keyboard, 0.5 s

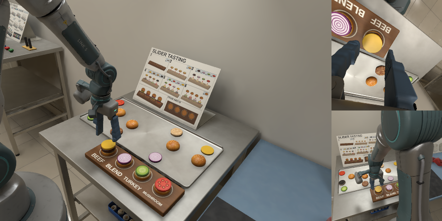R -214 553 721, -10 99 4, -90 -10 43, 63. Base. Camera 648, 3 52 85, 100 -6 0

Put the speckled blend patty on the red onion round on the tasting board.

> d7 f25 w108
